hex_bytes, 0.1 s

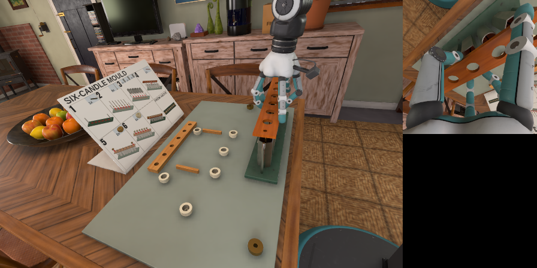R 183 284 553, -8 100 4, -91 -9 40, 56, tips 0 -35 147, 103 -36 137, 21 30 147, -20 30 147, -99 -35 140. Base. Camera 455, -7 56 83, 99 12 0

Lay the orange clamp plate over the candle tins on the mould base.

8027F586D800800800BDE800800800800800800800800800800800800800800800800800800
